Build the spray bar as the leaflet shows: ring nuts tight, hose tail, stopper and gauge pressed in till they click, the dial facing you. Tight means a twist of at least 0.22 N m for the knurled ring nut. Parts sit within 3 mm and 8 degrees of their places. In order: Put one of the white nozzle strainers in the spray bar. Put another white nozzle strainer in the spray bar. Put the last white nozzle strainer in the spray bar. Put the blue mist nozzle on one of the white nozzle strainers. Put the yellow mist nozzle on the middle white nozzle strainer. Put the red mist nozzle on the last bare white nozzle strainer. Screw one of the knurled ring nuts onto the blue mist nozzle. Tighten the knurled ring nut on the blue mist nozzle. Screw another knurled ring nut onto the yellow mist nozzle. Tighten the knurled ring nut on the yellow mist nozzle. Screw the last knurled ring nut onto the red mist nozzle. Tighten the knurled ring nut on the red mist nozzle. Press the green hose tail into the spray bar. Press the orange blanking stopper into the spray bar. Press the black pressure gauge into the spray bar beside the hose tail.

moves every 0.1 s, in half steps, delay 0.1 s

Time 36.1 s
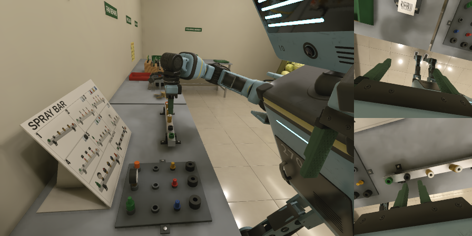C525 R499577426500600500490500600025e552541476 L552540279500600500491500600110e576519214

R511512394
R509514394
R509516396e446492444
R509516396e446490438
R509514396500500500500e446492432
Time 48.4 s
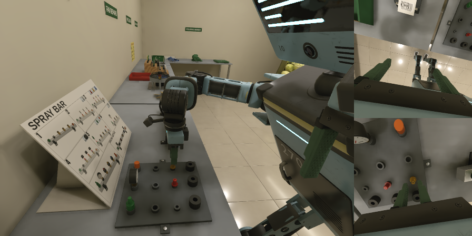C525 R504598371500600500490500599025e525547445 L552540279500600500491500600110e576520214

R498528500
R500522500
hold
hold
R500498500500500502496
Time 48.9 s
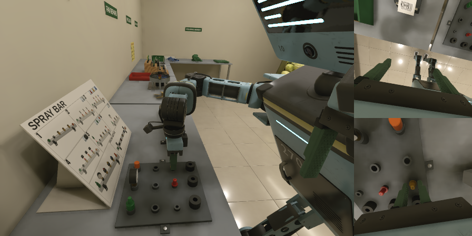C525 R503603371500600500490500600025e525548445 L552540279500600500491500600110e576520214

hold
R500500500500500500496
hold
R500500500500500500496
hold
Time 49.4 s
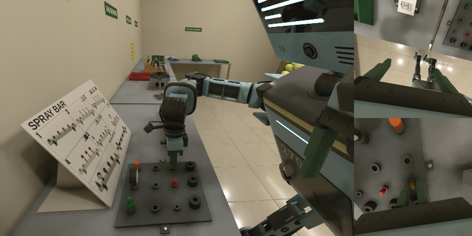C525 R503603371500600500490500599013e525548445 L552540279500600500491500600110e576520214

R500500500500500500496
hold
hold
hold
R500480500500500500497
R500456504
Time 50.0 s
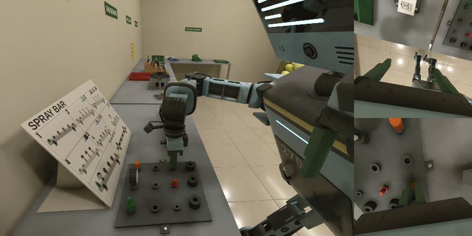C525 R503603371500600500490500599011e525547445 L552540279500600500491500600110e576520214

R497432520
R497422540
R494432564
R491454586e542482565 L500500500
R491474600e550490570
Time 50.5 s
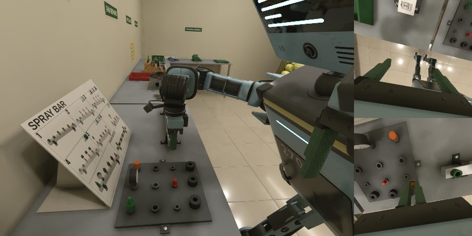C525 R502585382500600500490500599011e532540455 L552540279500600500491500600110e576520214

R491484604e554500570
R491488604e556504564
R491488604
R491486604
R491486604
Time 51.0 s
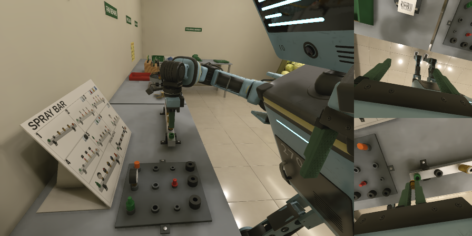C525 R500580411500600500490500599011e548541472 L552540279500600500491500600110e576519214

R491486604
R491488604
R491488604
R491488604
R491486604e537498519
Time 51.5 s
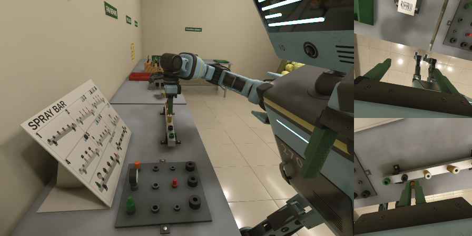C525 R498577440500600500490500599011e561544481 L552540279500600500491500600110e576519214

R491488604e532498515
R491498600e528502513
R491512588e520506511
R494524556
R497534524
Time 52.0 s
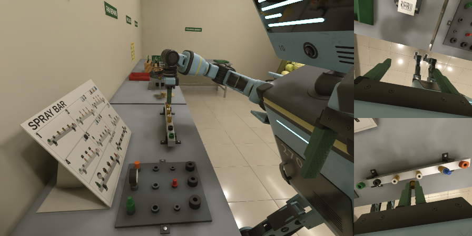C525 R496577466500600500490500599011e567544485 L552540279500600500491500600110e576519214

R500524506
R500508500500500500500
hold
hold
R500510500
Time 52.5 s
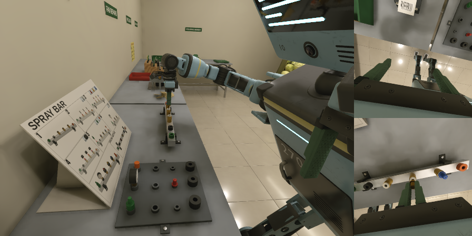C525 R496581468500600500490500599011e568545485 L552540279500600500491500600110e576519214

R500520500
R500522500
R500518500
R500512500
hold
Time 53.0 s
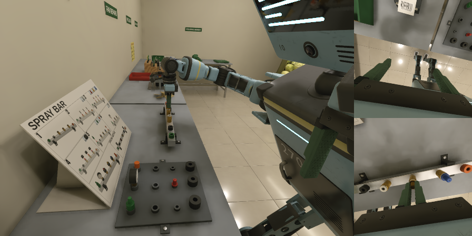C525 R496585468500600500490500599011e569546485 L552540279500600500491500600110e576519214

hold
R500502500500500500514
hold
hold
hold
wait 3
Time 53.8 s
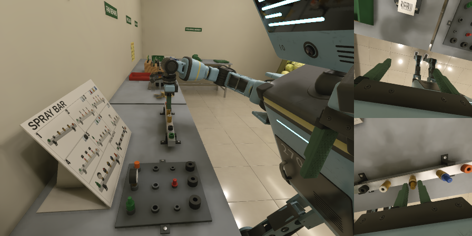C525 R496586468500600500490500599025e569546486 L552540279500600500491500600110e576519214

hold
R500488500
R500466498
R500440492
R501418482
R503426458
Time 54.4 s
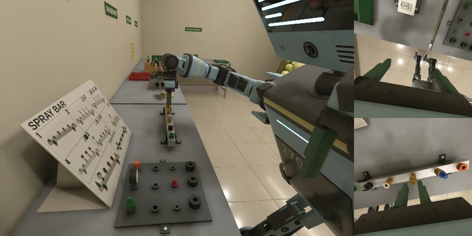C525 R496576467500600500490500599025e566544484 L552540279500600500491500600110e576519214

R506460428e476480485
R507494404
R509512396
R509520396
R509522396
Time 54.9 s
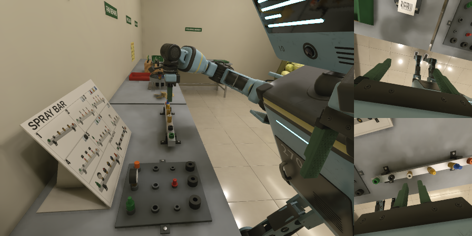C525 R498571441500600500490500599025e559541480 L552540279500600500491500600110e576520214

R509522394e461496475
R509522394e455494469
R509522396e453494465
R509522396e449496458
R509522396e447494452
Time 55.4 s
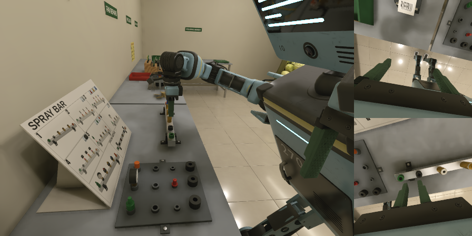C525 R500576415500600500490500599025e546540471 L552540279500600500491500600110e576520214

R509522396
R509520396
R509522396
R509520396500500500500
R507520396e452494425
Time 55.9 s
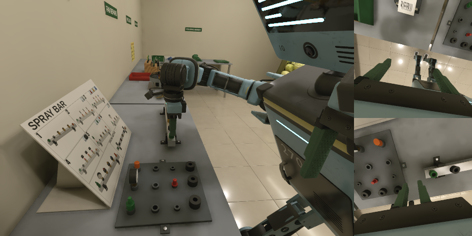C525 R502582386500600500490500599025e531540453 L552540279500600500491500600110e576520214

R507522398
R509522396
R509526400
R507534410
R506540436
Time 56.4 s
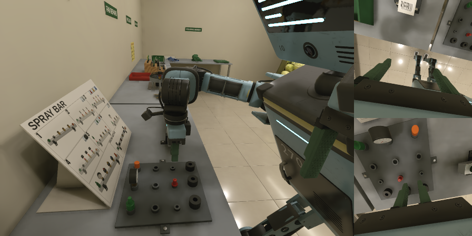C525 R504589358500600500490500599025e520541430 L552540279500600500491500600110e576519214

R503544468e493512476
R500532492e498512496
R500514500e500508502
hold
R500500500
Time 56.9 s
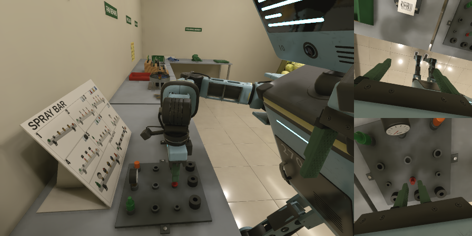C525 R505597351500600500490500600025e519544427 L552540279500600500491500600110e576519214

hold
R500506500
R502518500
R502526500
R502528500
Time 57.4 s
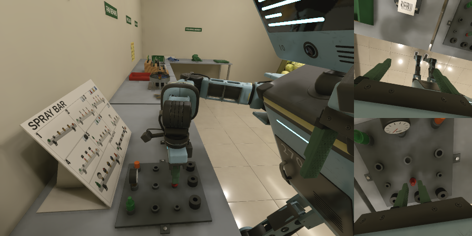C525 R505600351500600500490500599025e519546427 L552540279500600500491500600110e576519214

R500522500
hold
R500500500
R500498500500500500496
hold
R500500500
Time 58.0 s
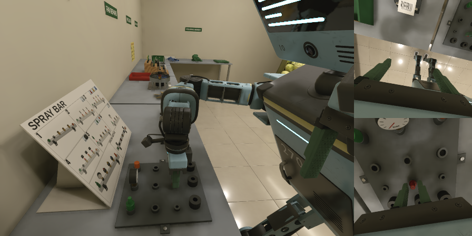C525 R505603351500600500490500599021e519548427 L552540279500600500491500600110e576519214

R500500500500500500496
hold
R500500500500500500496
hold
R500500500500500500497
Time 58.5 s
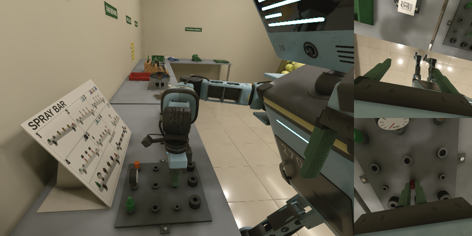C525 R505603351500600500490500600011e519548427 L552540279500600500491500600110e576519214

hold
R500500500500500500497
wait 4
R500478500
R500454504
R497436524
R496434550
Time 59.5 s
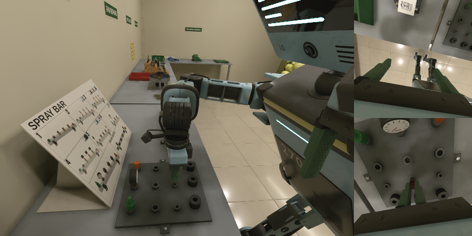C525 R505596352500600500490500599011e520544429 L552540279500600500491500600110e576519214

R494452578e524472569
R491478598
R491490608
R491490610
R491492610
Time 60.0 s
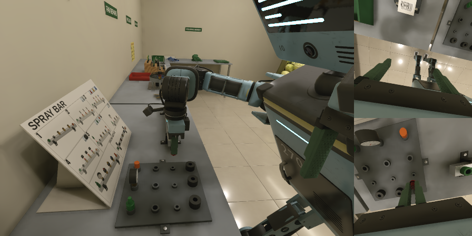C525 R503587377500600500490500599011e529541451 L552540279500600500491500600110e576520214

R491492608e556500580
R491490608
R491490608
R491492608
R489490608
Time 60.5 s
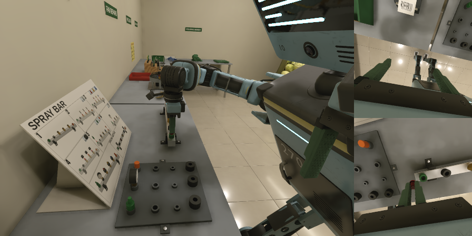C525 R501584407500600500490500599011e546543471 L552540279500600500491500600110e576519214

R489490608500500500500
R491490608
R491490606e551502536
R491492600e543500527
R492494578e531502517
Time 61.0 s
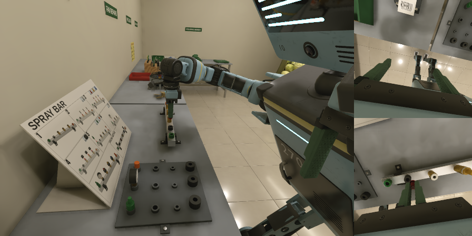C525 R498582437500600500490500599011e560544481 L552540279500600500491500600110e576519214

R494496554e520502509
R497498526e510500504
Re502500502
hold
hold
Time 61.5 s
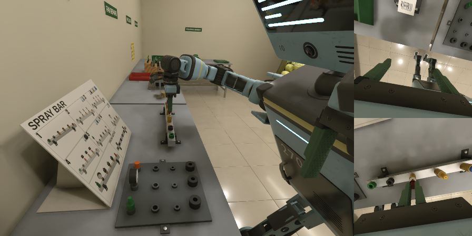C525 R498581447500600500490500599011e563544483 L552540279500600500491500600110e576519214

R500500500
hold
R500510500
R500520500
R500522500
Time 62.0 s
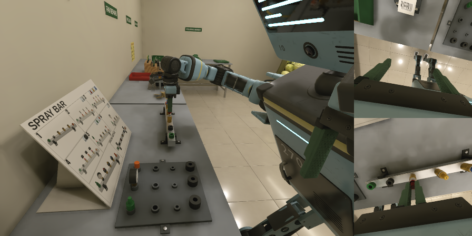C525 R498583447500600500490500599011e563545483 L552540279500600500491500600110e576520214

R500520500
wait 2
R500502500
hold
R500502500500500500514
hold
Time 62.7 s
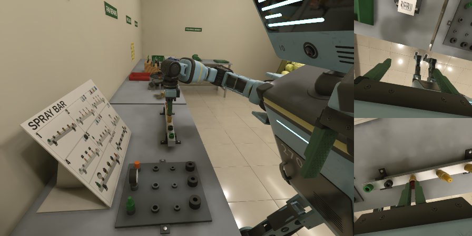C525 R498585447500600500490500599011e563546483 L552540279500600500491500600110e576520214

hold
hold
R500496500
R500476498
R500454494500498500525
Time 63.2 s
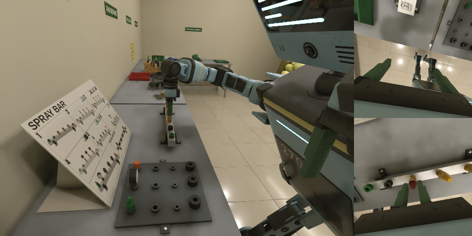C525 R498584446500600500490500599025e563545483 L552540279500600500491500600110e576520214

R507430478500490500500
R511420458500480500500e476470483
R520446431500468500500
R529484407500458500500
R531518401500454498500
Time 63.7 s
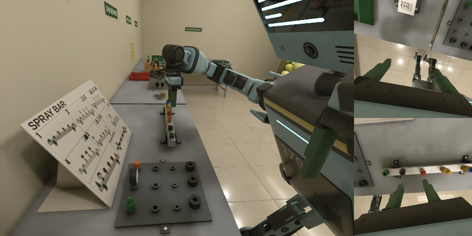C525 R502569432499600500467500594050e557540479 L552540279500600500491500600110e576520214

R529536403500454498500
R529546405500456500500e465502475
R529548405498456500500e461502471
R529548405498456500500e455504463
R529548405498456498500
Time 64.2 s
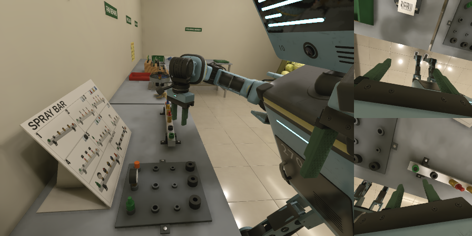C525 R511583402500600501427499569050e546541471 L552540279500600500491500600110e576520214

R529546405498456498500
R529546405500456500500
R529546407500458500500
R527544415498460500500
R520534433498468500500e466508449
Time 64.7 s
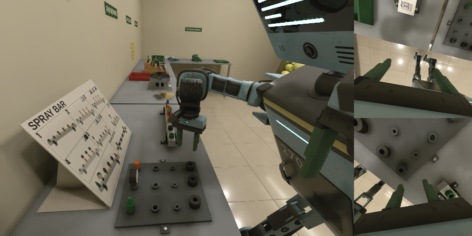C525 R517594379500600500408500538050e531546454 L552540279500600500491500600110e576520214

R513522454500478500500e475506459
R507510476e487504478
R502504494498498500500
hold
hold
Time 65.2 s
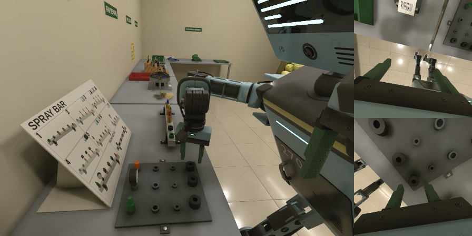C525 R519597373500600500404500528050e528547449 L552540279500600500491500600110e576520214

R498518500
R498536500
R498540502
R500534502
R500520500
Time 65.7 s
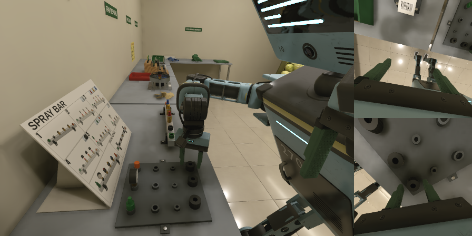C525 R519605373500600500404500529050e528551449 L552540279500600500491500600110e576520214

hold
hold
R500500500500500500492
hold
R500500500500500500492
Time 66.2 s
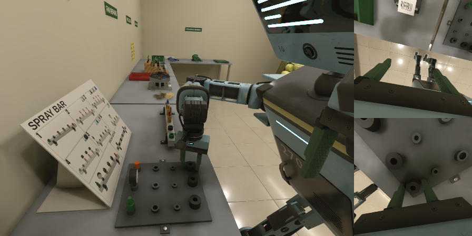C525 R519606373500600500404500529042e528552449 L552540279500600500491500600110e576520214

hold
R500500500500500500492
hold
hold
R500500500500500500492
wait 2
R500480502
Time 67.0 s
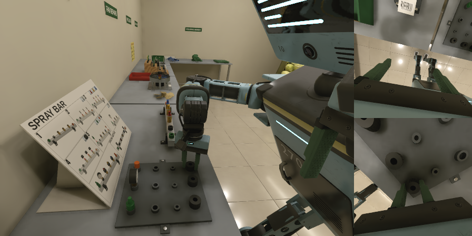C525 R519606373500600500404500529033e528552449 L552540279500600500491500600110e576520214

R498456506500498500500
R495436522500490500500
R491426542500482500500e523458533
R486436568500474500500
R479456585500466500500
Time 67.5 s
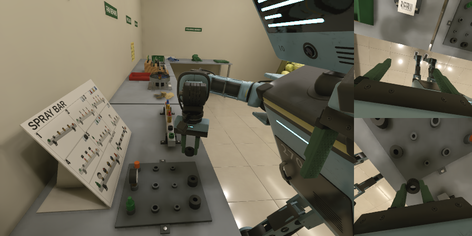C525 R517589382499600499401500516033e533544457 L552540279500600500491500600110e576519214

R479476595500460498500
R477482599502458500500
R477484601502460500500
R477484601500460500500
R477484599500458500500e559498546
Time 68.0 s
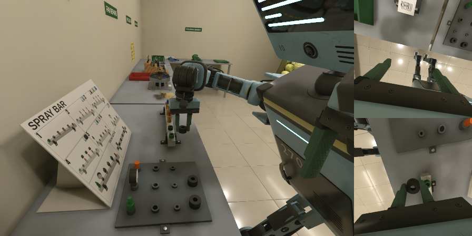C525 R511584409500600500402500478033e549545474 L552540279500600500491500600110e576520214

R477484599500458500500
R477484599500458500500
R477486599500458500500
R477484599502458500500
R477484599502458502500
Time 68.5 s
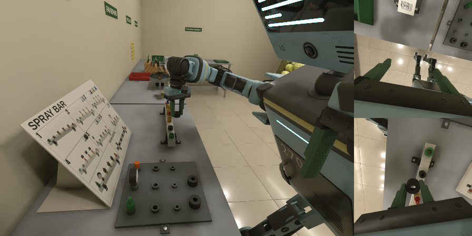C525 R505579437501600500418500442033e563546483 L552540279500600500491500600110e576520214

R477484599500458502500
R477486601500460500500
R477484601502460500500
R477484599502458500500e510492504
R477484597500458502500e502492500
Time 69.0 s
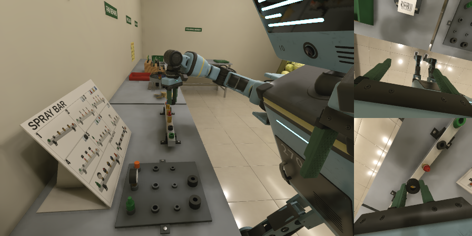C525 R498574468500600499450500414033e568546485 L552540279500600500491500600110e576519214

R477486599500458502500e496492498 Le502500500
R477496595502460500500
R479506585502464500500
R484524554502476500500
R491532522502490502500
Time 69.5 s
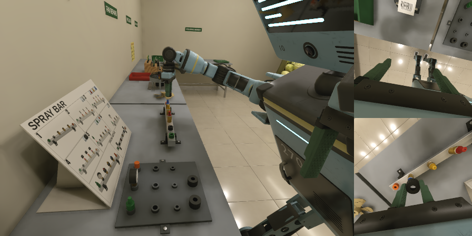C525 R494576488501600499476499403033e567545484 L552540279500600500491500600110e577519214

R498522504
R500508500
hold
hold
hold
R500516500
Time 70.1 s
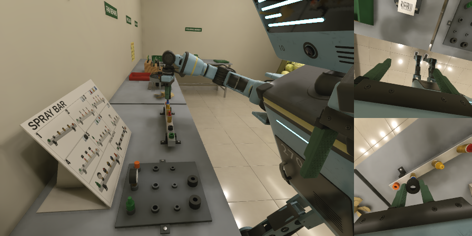C525 R494579489500600500477500403033e567546485 L552540279500600500491500600110e577519214

R500534500
R500536500
R500530500
R502524500
R502520500
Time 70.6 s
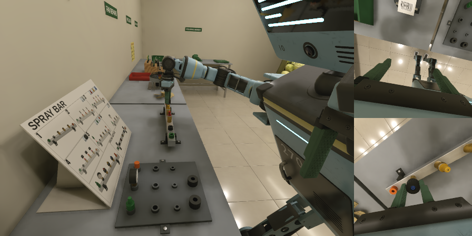C525 R494587489500600500477500403033e569548486 L552540279500600500491500600110e577519214

R500512500
hold
hold
R500506500500544500500
R500506500500590500500
R500506500500606500500
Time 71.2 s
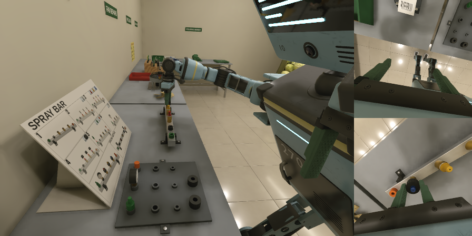C525 R494588489499600500456500410033e569548486 L552540279500600500491500600110e577519214

R500506500500608500500e498496502
R500506500500608500500
R500506500500608500500
R500506500500610500500
R500506500500610500500
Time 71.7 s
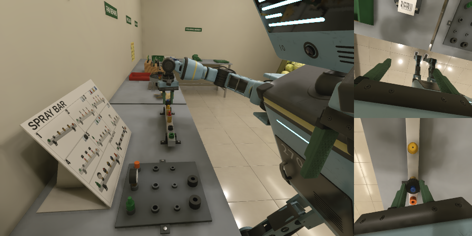C525 R494588489500600500401500490033e569548486 L552540279500600500491500600110e577519214

R500506500500610500500
R500506500500608500500e504494504
R500506500502608500500
R500506500502610500500
R500506500502610500500
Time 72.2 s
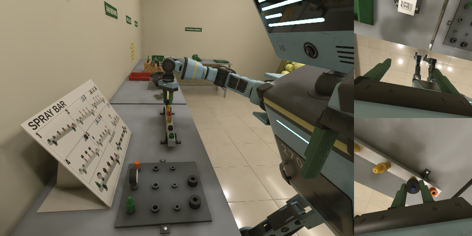C525 R494588489500600500439500579033e569548486 L552540279500600500491500600110e577519214

R500506500502608500500
R500506500502608500500
R500506500500610500500
R500506500500610500500
R500506500502610500500e502498502
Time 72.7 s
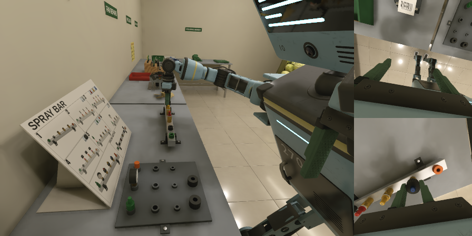C525 R494588489500600500536501593033e569549486 L552540279500600500491500600110e577519214

R500506500502608500500
R500506500500608500500
R500506500500608500500
R500506500500610500500
R500506500500610500500e500498502
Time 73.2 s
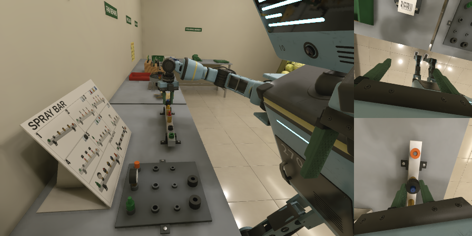C525 R494588489499600500598501518033e569549486 L552540279500600500491500600110e577519214

R500506500500610500500
R500506500500608500500
R500506500500608500500
R500506500500608500500
R500506500500602500500e500498502
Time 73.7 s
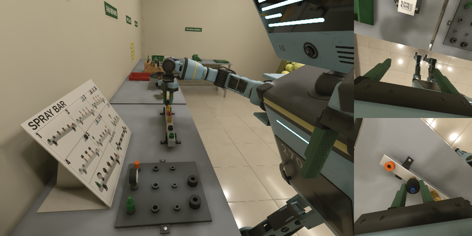C525 R494588489500600500567500426033e569549486 L552540279500600500491500600110e577519214

R500506500500564500500
hold
hold
hold
R500506500500502498510
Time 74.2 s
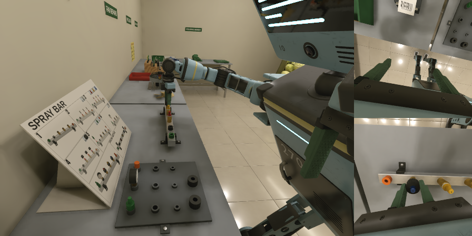C525 R494588489499600500534500406033e569548486 L552540279500600500491500600110e577519214

hold
hold
hold
R502498500500474500500
R500498500500430500500
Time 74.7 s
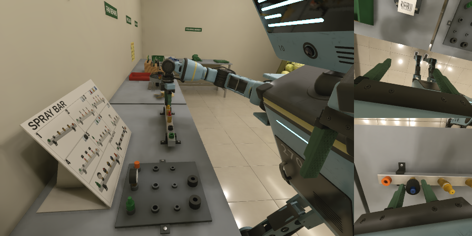C525 R494589489500600500541500409043e569548486 L552540279500600500491500600110e577519214

R500500500500400500500
R500500500500392500500
R500500500500392500500e502496502
R500500500498390500500
R500498500498390500500
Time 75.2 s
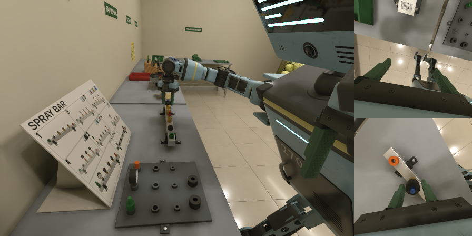C525 R494589489500600500599500484043e569548486 L552540279500600500491500600110e577519214

R500500500500390500500
R500500500500390500500
R500500500500390500500
R500500500500390500500e500496502
R500498500500390498500
